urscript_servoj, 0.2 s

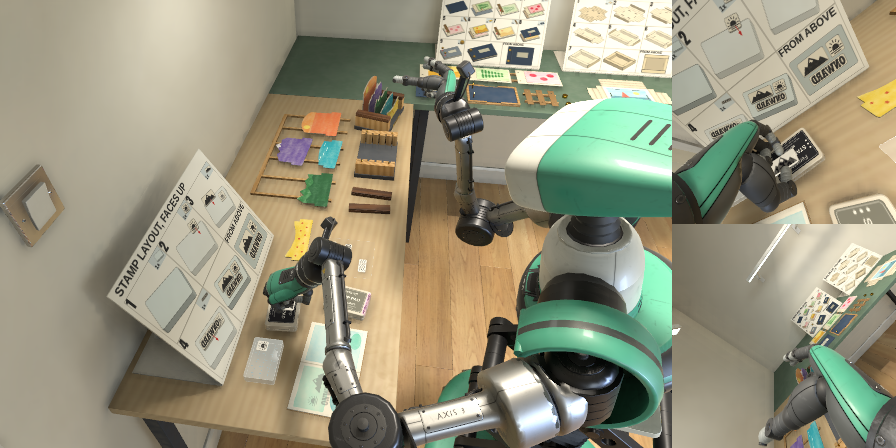R joints 48 13 -7 139 -53 -98 106, 492 -367 387, 94 -34 -1, -34 -94 -2, 96, tips 15 -12 123, 23 106 124, 6 106 125, -10 40 66, -21 39 60. L joints 92 40 -82 104 48 -82 80, 593 107 47, -4 -7 -100, -97 -25 6, 9, tips 18 -31 106, 18 -65 107, 6 -45 63, -10 -42 56, -22 -41 51. Torso joints 145. Base. Camera 262 630 878, 28 -66 -70, -92 -39 0
servoj([0.8407, 0.2257, -0.1246, 2.4267, -0.9278, -1.7187, 1.8506]) # right
rq_move(0) # right
set_thumb([0.015, -0.012, 0.123]) # right
set_index([0.023, 0.106, 0.124]) # right
set_middle([0.006, 0.106, 0.125]) # right
set_ring([-0.010, 0.040, 0.066]) # right
set_little([-0.021, 0.039, 0.060]) # right
servoj([1.6125, 0.7019, -1.4366, 1.8137, 0.8415, -1.4332, 1.4047]) # left
rq_move(232) # left
set_thumb([0.018, -0.031, 0.106]) # left
set_index([0.018, -0.065, 0.107]) # left
set_middle([0.006, -0.045, 0.063]) # left
set_ring([-0.010, -0.042, 0.056]) # left
set_little([-0.022, -0.041, 0.051]) # left
set_torso([0.145])
set_base([0.000, 0.000, 0.0000])

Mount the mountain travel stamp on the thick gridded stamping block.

servoj([0.8414, 0.2255, -0.1251, 2.4252, -0.9289, -1.7195, 1.8505]) # right
set_little([-0.021, 0.040, 0.061]) # right
servoj([1.6031, 0.8566, -1.4286, 1.8615, 0.8472, -1.3513, 1.3313]) # left
rq_move(255) # left
set_thumb([0.019, -0.039, 0.103]) # left
set_index([0.019, -0.058, 0.104]) # left
set_ring([-0.010, -0.042, 0.057]) # left
set_little([-0.021, -0.041, 0.051]) # left
